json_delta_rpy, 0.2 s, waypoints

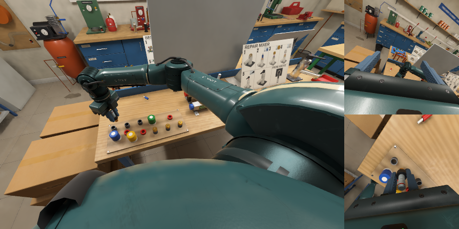R 539 -18 91, 0 0 -100, 62 -79 0, 26. L 406 194 509, 88 -42 -23, -36 -90 26, 110. Base. Head -35 50. Camera 93 -44 518, 53 -37 -76, -58 -82 0

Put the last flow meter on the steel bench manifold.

{"right": {"position": {"x": -6.5, "y": -51.9, "z": 12.7}, "rotation": {"roll": -0.1, "pitch": 0.0, "yaw": 11.3}, "grip": 0.00}, "left": {"position": {"x": -0.3, "y": -0.3, "z": -0.2}}, "base": {"forward": -0.1, "left": 0.0, "turn_left": 0.0}, "head": {"pan": 0.2, "tilt": -0.1}}
